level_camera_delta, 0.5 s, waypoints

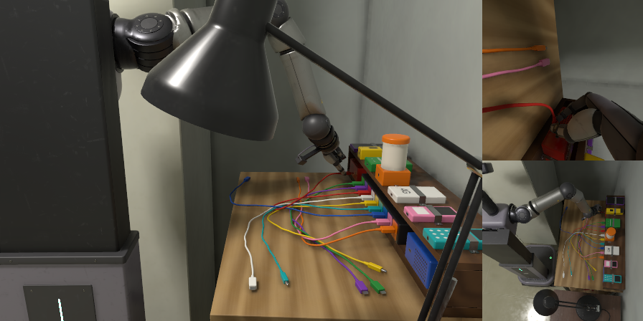R 284 344 1082, 59 81 -3, 4 0 100, 0, tips 13 32 105, 13 49 105, 5 38 54, -8 36 48. Base. Camera 392, 0 28 96, 100 1 0

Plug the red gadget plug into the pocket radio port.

R509501499500501500501t502508498i501493498m500500500r500500500 B500500500
